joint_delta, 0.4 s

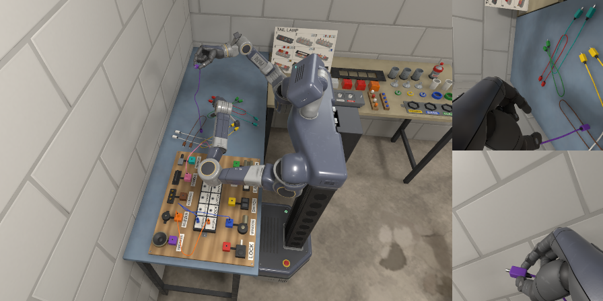R joints 78 77 -43 106 96 -53 59, 493 -261 533, 42 85 -32, 89 -33 30, 2, tips 16 34 124, 17 57 125, 6 45 63, -10 43 56, -22 42 51. L joints -12 79 -76 80 61 -53 -33, 429 -273 241, 57 -22 -79, 37 93 0, 19, tips 15 -24 124, 15 -70 126, 6 -44 74, -10 -40 66, -22 -39 60. Torso joints 649. Base. Camera 241 778 1289, 7 -61 -79, -99 -12 0

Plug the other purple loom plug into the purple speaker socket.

R464514535444577488418498t502516494i502484493m500500500r500500500l501499500 L498499501499499503500501t501501500i500500500m500500500r500500499l500500500 B500500500
